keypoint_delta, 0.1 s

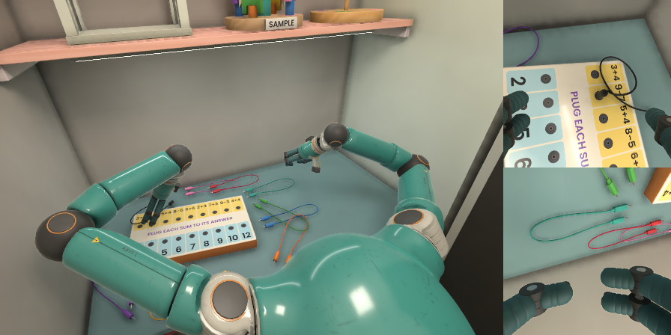R 139 525 854, -44 72 53, -89 -26 -37, 22, tips 0 -20 129, 12 19 131, -12 19 131. L -335 541 646, -54 82 17, -2 -21 98, 108, tips 0 63 146, 12 -61 146, -12 -61 146. Base. Camera 716, -2 54 84, 100 4 0

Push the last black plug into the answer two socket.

R500500500496499498504501502t500501499i500500500m500500500 L496499508499502481512503522t500488499i500511500m500511500
